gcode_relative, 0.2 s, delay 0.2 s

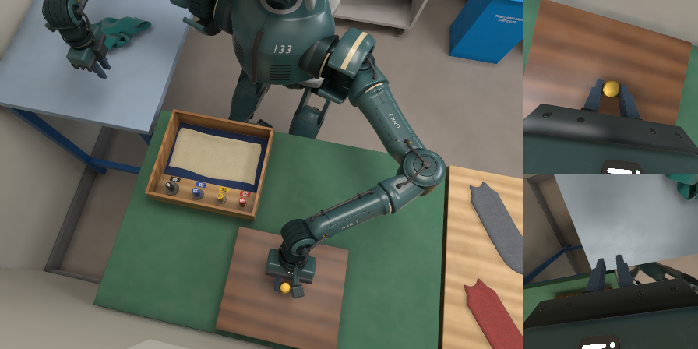R 357 -378 153, 0 0 -100, -94 -34 0, 20. L 585 357 51, 46 18 -87, 35 -94 -1, 29. Base. Camera 620 315 961, -27 -17 -95, -53 85 0

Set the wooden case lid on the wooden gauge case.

T2 G91 G1 X-2.7 Y-4.4 Z36.3 A0.0 B0.0 C0.0 S0.0
